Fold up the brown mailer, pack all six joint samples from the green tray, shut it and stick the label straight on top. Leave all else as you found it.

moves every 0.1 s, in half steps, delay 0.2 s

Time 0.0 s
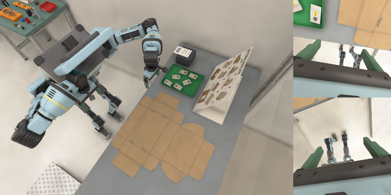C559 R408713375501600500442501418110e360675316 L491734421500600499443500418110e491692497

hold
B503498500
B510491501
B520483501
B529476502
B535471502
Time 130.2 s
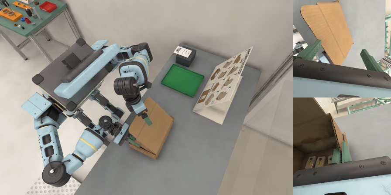C559 R473736319582534454451502413002e383709281 L483694342527595486543476413108e480671420

L500516500
L498528501
L492530506498498497500
L484526509496498491500
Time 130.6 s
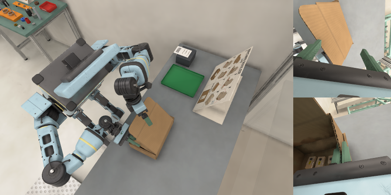C559 R473736319582534454451502413002e383709281 L483696342527595486542475413108e480672420

L483524510492500483500
L484524509490500480500
L486526508488500477500
L488524507488502477500e507496520
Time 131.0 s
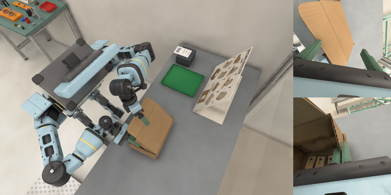C559 R473736319583533454451502413002e383709281 L480700344534593483541469414108e483674423

L494518505491502484500
R499500498501500502528
R498500494
R492498493502500503500
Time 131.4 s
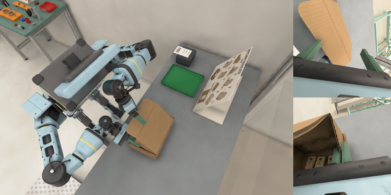C559 R473736319583533454451502413003e383709281 L477704346547585475535457417108e485673426

R475492503504498509500
R459486518505496514500
R451482521505492516500
R456484518506486518530e464470489
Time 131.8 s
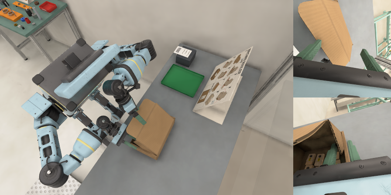C559 R469735319581538456452501412030e380708280 L477704346546585476535457417108e485673427

R469492505505482516500
R484496495502478513500
R490502487501472512500
R494502482501468512500
